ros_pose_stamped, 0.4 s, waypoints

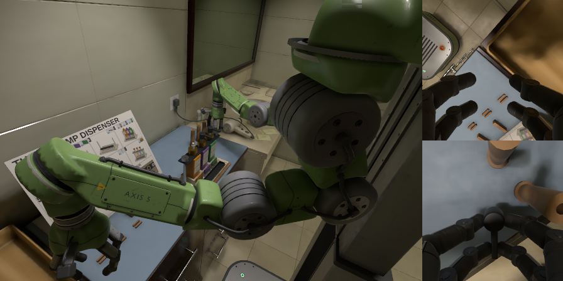R 540 -426 68, 2 2 -100, 78 -62 0, 17, tips 19 -15 146, 18 19 146, -18 11 146, -18 -7 146. L 391 415 182, 1 0 -100, 75 66 1, 36, tips 18 26 146, 18 -27 146, -18 -25 146, -18 26 146. Base. Camera 94 529 650, 37 -77 -52, -88 -48 8
right_pose: {position: {x: 0.5399, y: -0.4263, z: 0.0678}, orientation: {x: -0.901, y: -0.433, z: -0.013, w: 0.006}}
right_gripper: {position: 0.0173}
right_thumb: {thumb_x: 0.0185, thumb_y: -0.0146, thumb_z: 0.1460}
right_index: {index_x: 0.0184, index_y: 0.0186, index_z: 0.1455}
right_middle: {middle_x: -0.0184, middle_y: 0.0110, middle_z: 0.1458}
right_ring: {ring_x: -0.0184, ring_y: -0.0071, ring_z: 0.1458}
left_pose: {position: {x: 0.3913, y: 0.4148, z: 0.1819}, orientation: {x: 0.413, y: 0.911, z: 0.002, w: 0.003}}
left_gripper: {position: 0.0363}
left_thumb: {thumb_x: 0.0180, thumb_y: 0.0257, thumb_z: 0.1461}
left_index: {index_x: 0.0184, index_y: -0.0266, index_z: 0.1462}
left_middle: {middle_x: -0.0184, middle_y: -0.0254, middle_z: 0.1461}
left_ring: {ring_x: -0.0184, ring_y: 0.0260, ring_z: 0.1461}
base: {forward: 0.0000, left: 0.0000, turn_left: 0.000}

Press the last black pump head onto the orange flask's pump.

right_pose: {position: {x: 0.5402, y: -0.4270, z: 0.2287}, orientation: {x: -0.901, y: -0.433, z: -0.012, w: 0.008}}
right_gripper: {position: 0.0026}
right_thumb: {thumb_x: 0.0185, thumb_y: 0.0013, thumb_z: 0.1388}
right_index: {index_x: 0.0184, index_y: -0.0043, index_z: 0.1361}
right_middle: {middle_x: -0.0184, middle_y: -0.0118, middle_z: 0.1339}
right_ring: {ring_x: -0.0184, ring_y: 0.0159, ring_z: 0.1328}
left_pose: {position: {x: 0.3913, y: 0.4151, z: 0.1820}, orientation: {x: 0.413, y: 0.911, z: 0.002, w: 0.004}}
left_gripper: {position: 0.0359}
left_index: {index_x: 0.0184, index_y: -0.0269, index_z: 0.1462}
left_middle: {middle_x: -0.0184, middle_y: -0.0257, middle_z: 0.1462}
left_ring: {ring_x: -0.0184, ring_y: 0.0261, ring_z: 0.1461}
base: {forward: 0.0000, left: 0.0001, turn_left: 0.000}
